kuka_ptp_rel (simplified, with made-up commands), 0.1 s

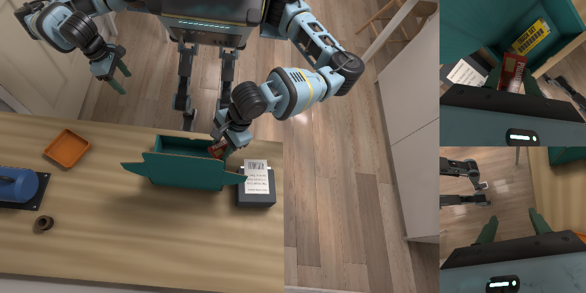R joints 88 68 -32 137 -76 95 -26, 370 -245 135, 7 36 -93, 100 1 8, 66. L joints 133 32 -86 97 -88 80 11, 576 94 149, 23 -23 -95, -80 -59 -5, 43. Torso joints 301. Base. Camera 894 60 888, -40 4 -92, -8 99 8

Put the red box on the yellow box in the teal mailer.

R: PTP_REL {A1 -0.06, A2 0.05, A3 0.01, A4 -0.03, A5 -0.01, A6 -0.05, A7 -0.08}
L: PTP_REL {A1 -0.84, A2 -2.77, A3 0.37, A4 -2.76, A5 0.74, A6 -0.04, A7 -6.20}
L: GRIP(37.8)
